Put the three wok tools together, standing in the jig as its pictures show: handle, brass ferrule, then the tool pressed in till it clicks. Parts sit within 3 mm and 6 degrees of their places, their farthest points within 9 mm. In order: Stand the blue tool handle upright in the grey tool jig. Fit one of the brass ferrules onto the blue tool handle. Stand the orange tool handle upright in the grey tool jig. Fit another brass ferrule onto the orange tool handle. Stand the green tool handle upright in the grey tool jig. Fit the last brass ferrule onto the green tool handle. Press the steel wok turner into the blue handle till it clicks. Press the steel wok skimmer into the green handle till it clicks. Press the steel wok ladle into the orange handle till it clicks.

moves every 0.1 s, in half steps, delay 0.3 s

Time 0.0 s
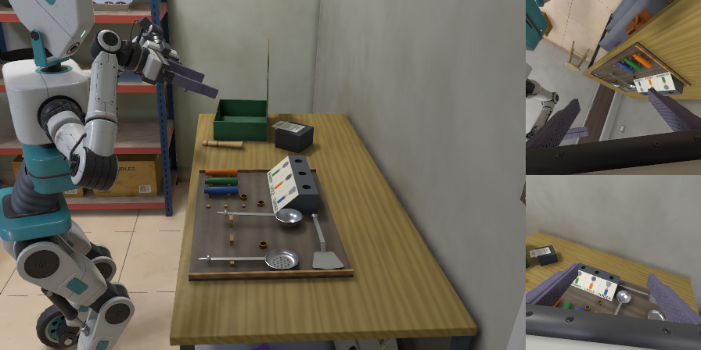C527 R468599563585543531534501406128e413624489 L424632673535550421569543558128e342646733

hold
R500496500 L500496500
R500482500e500482500 L500482500e500482500
R500466500e500466500 L500466500e500464500
R500454500e498454500 L500454500e502456500
R500450500e496448498 L500450500e504454500
R500454500e498452498 L500454500e502456500
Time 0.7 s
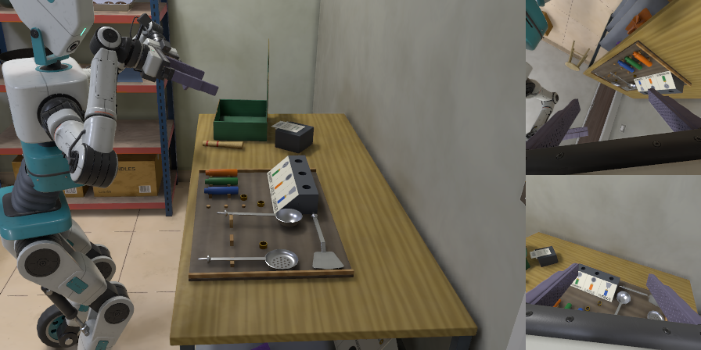C527 R468596563585543531534501406128e413622489 L424629673535550421569543558128e342644733

R500458500e500458500 L500458500e500458500
R500458500e500460500 L500460500e500458500
R500462500e502464500 L500462500e498460500
R500474500e506476503 L500472500e494466501
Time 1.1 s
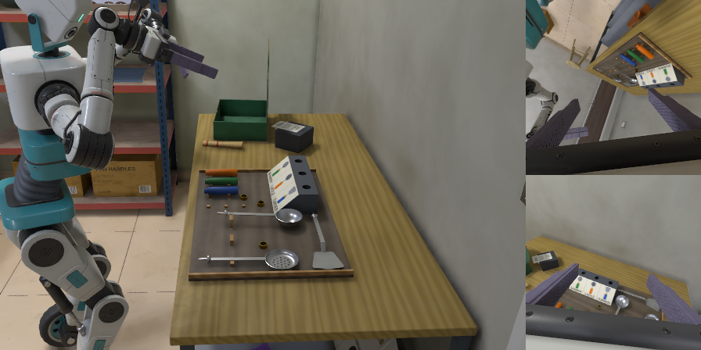C527 R468585563585543531534501406128e412611489 L423618673535550421569543558128e343634733

R500488500e505490506
hold
hold
hold
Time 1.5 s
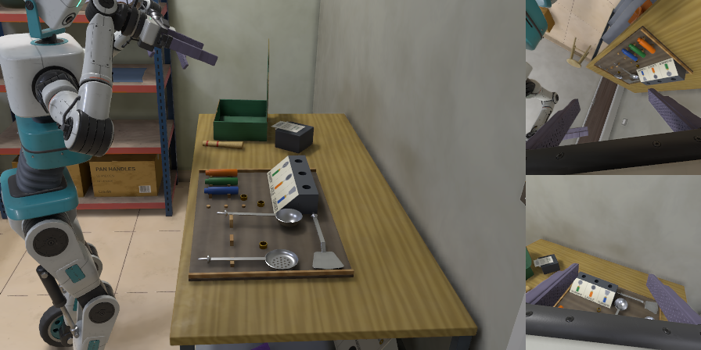C527 R468578563585543531534501406128e413603489 L423611673535550421569543558128e342625733

hold
R500500500
B500500496
B500500490
B500500482
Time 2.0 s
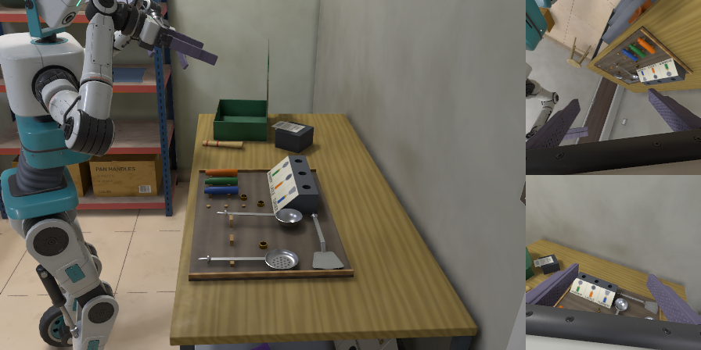C527 R468578563585543531534501406128e413603489 L423611673535550421569543558128e342625733

B500500475
R500500498 B500500468
B500500461
B500500455
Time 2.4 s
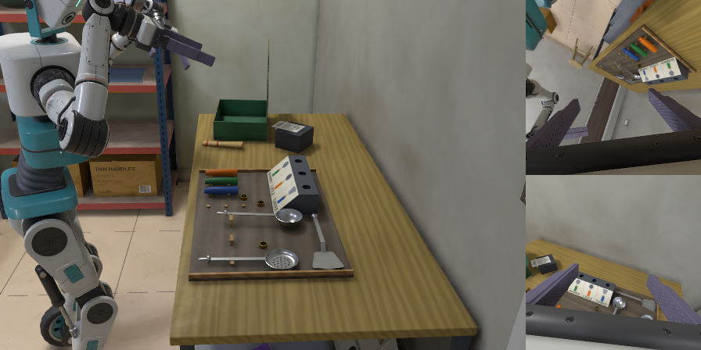C527 R467578559586543529531501405128e410603487 L426611670533550420571543556128e346625733

L502500498 B500500449
R500500498 B500500444
B500500439
B500500434
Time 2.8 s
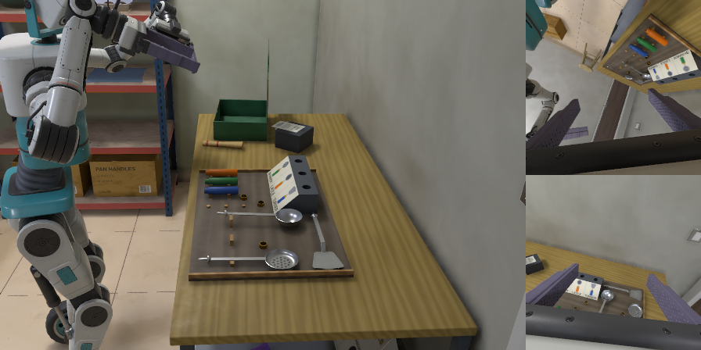C527 R461578544589543518520501402128e396604479 L433611659523550417577543547128e361625731

B500500430
R498500500 B500500426
B500500423
B500500421
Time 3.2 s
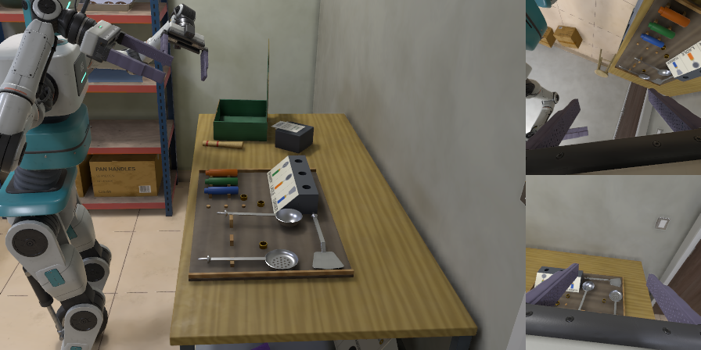C527 R445578518590543499499501400128e364604468 L443611636505550414585543530128e391625720

B500500420
B500500419
B500500419
B500500419
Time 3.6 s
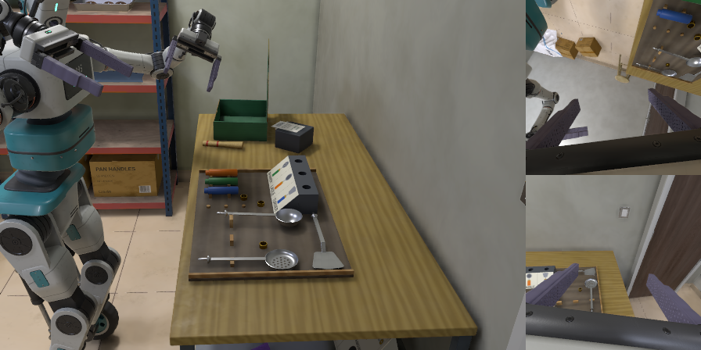C527 R424578496588543480478501403128e339604465 L447611613487550415590543511128e411625708

B500500420
B500500421
B500500424
B500500427
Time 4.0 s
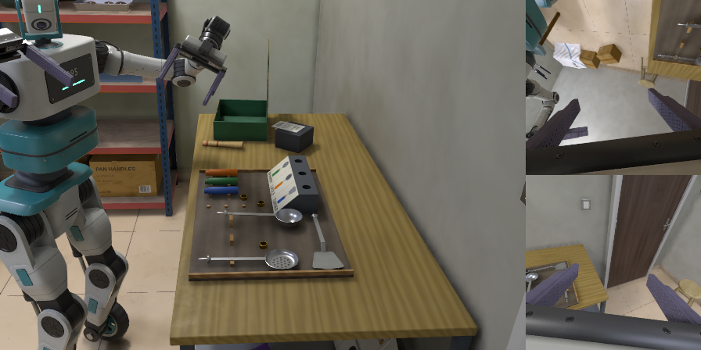C527 R394578477581543459454501411128e304604468 L446611584465550421590543488128e435625685

B500500431
B500500435
B500500439
B500500444
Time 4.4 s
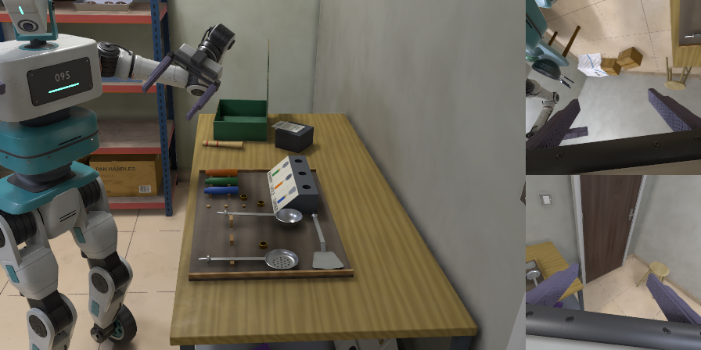C527 R363578467568543441434501425128e272604479 L438611558448550431584543467128e452625659

B500500450
B500500457
R502500500 B500500463
B500500469
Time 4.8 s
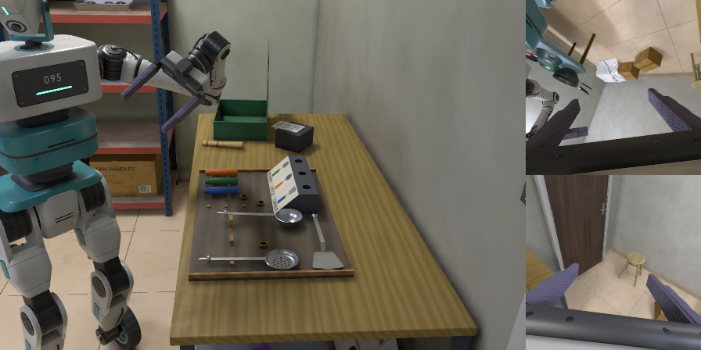C527 R336578464556543429421501439128e250604493 L427611539436550442576543452128e460625635

B500500476
L502500502 B500500484
R502498500 B500500491
B500500498
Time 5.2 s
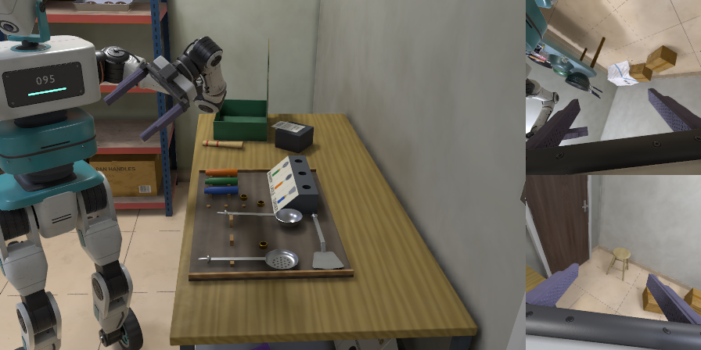C527 R319578464547543423414501449128e237604504 L419611529429550450570543443128e463625620

R502500500 B502500506
B505500515
L502500500 B508500524
B510500533
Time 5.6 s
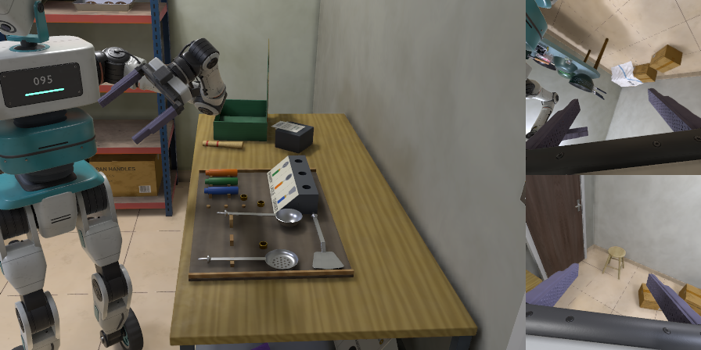C527 R315578465544543421413501451128e234603508 L417611526428550453568543441128e463625616

R502500500 B512501541
R502500500 L500500502 B515501548
L502500502 B517501555
B519501561
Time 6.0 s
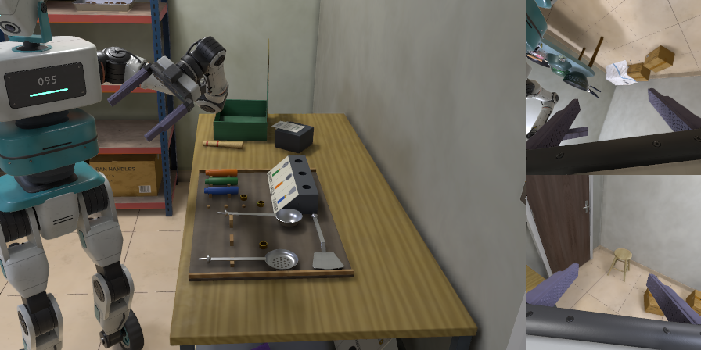C527 R327578461550543424416501445128e243603498 L424611530431550448572543446128e464625623

R502500500 B520501566
B522501571
B523502574
B524502577
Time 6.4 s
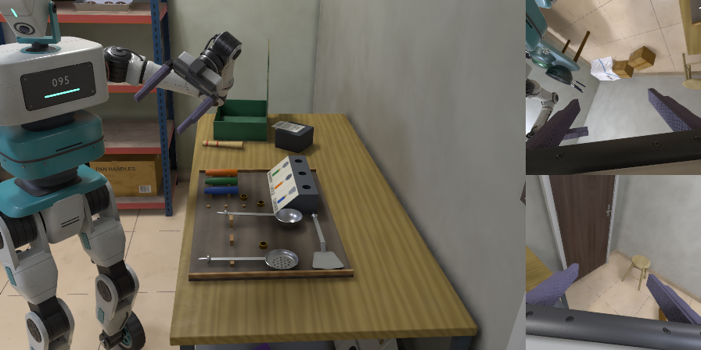C527 R361578456563543435428501430128e275603474 L443611542443550435582543461128e463625644

B524502579
L500500502 B524502580
B524502579
B524501578
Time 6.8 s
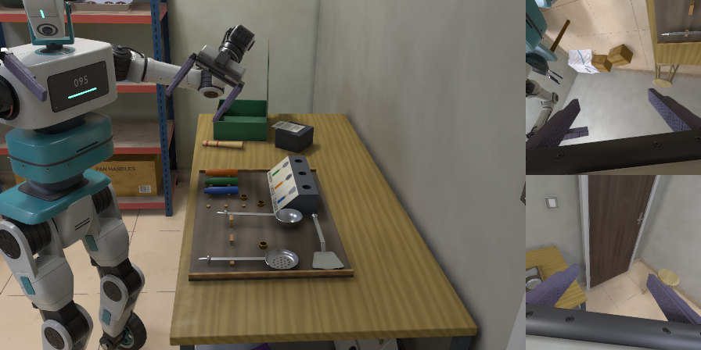C527 R396578458575543449444501417128e304603460 L459611559457550425588543478128e460625660

B523501576
B522502573
B521502569
B520501564
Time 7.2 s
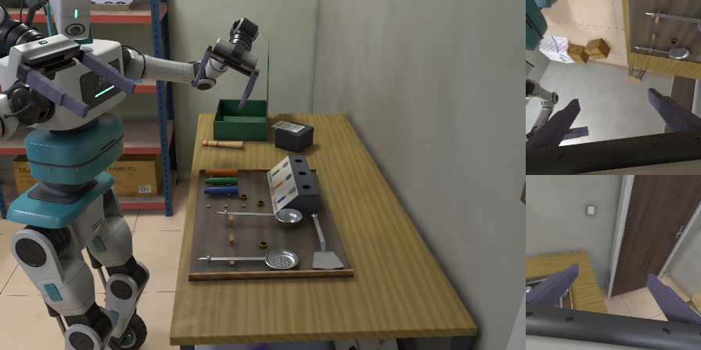C527 R438578470585543469466501406128e348603449 L474611584477550417590543500128e449625682

B518501558
B516501551
B513500544
L500500498 B511500537
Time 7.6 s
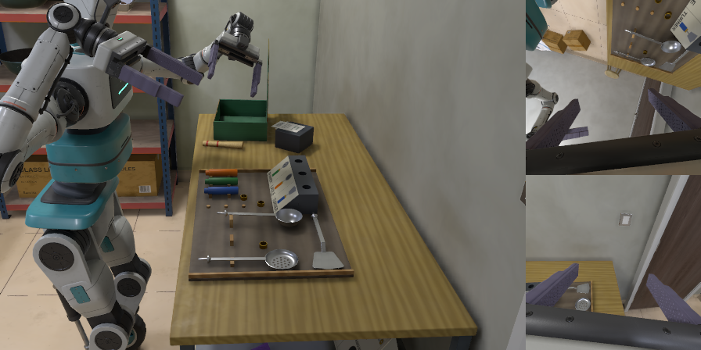C527 R471578489590543488487501401128e387603448 L481611607495550414588543520128e436625698

R498500498 B509500529
R498500498 B506500520
B503500511
R496500496
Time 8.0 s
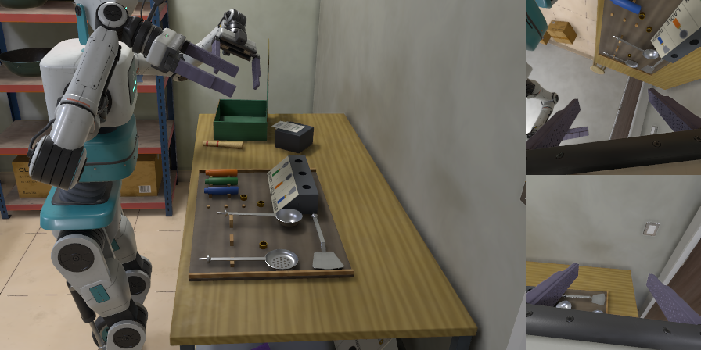C527 R491578506590543502502501400128e416603454 L483611624508550414584543533128e425625708

hold
R500500500 L500500498
hold
hold
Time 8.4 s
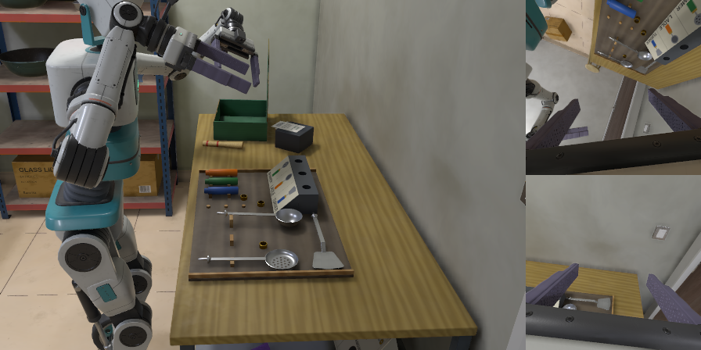C527 R494578509590543505505501400128e420603455 L484611628511550414583543535128e423625709

hold
R502512500500500502460 L500506498502496500460
R504526502500500504460 L497512494504492502460
R514546497499500508460 L493524485508486503460
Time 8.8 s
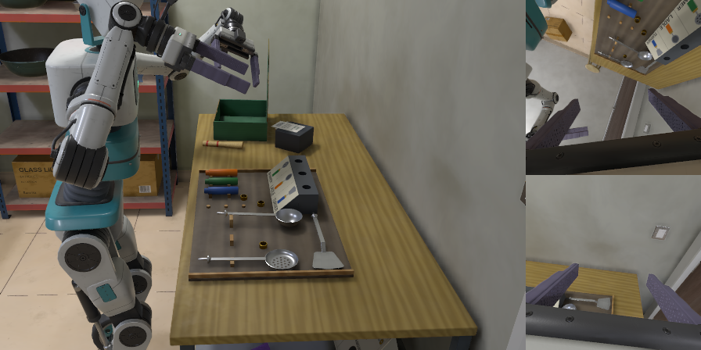C527 R494578509590543505505501400128e420603455 L483611627511550414583543535128e423625709

R523566490499500514500 L490534477514480505460
R534582479499500516500 L485542467517474506460
R543592470500500518460 L480546460519470506460
R547594463498500518460 L478550454521468508470
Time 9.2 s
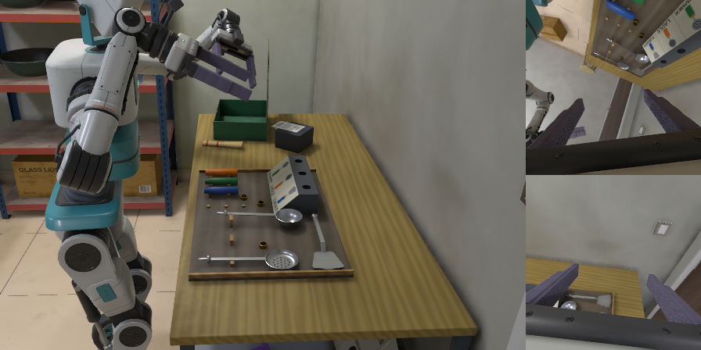C527 R495584509589546505505501400128e421607455 L483614626516553417580542542101e421625710

R547592463498500516468 L477550450521468508500
R545592466499500516500 L473552446519470508500
R541594470500500518500 L471554444519470508500
R538598476498500518500 L471556444519468506500
